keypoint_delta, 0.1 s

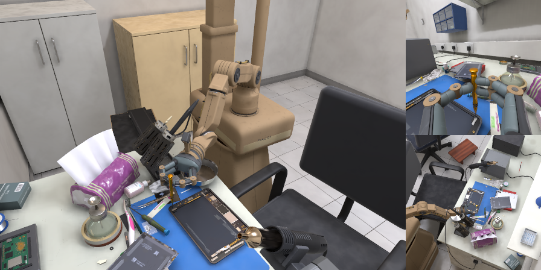R -78 490 516, -38 -1 -93, -93 0 38, 2, tips 0 -7 107, 10 9 110, -10 9 110. Camera 1337, 0 55 83, 100 0 0

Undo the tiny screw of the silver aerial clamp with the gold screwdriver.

R519498490458500518469500520t500515483i500489495m500488494
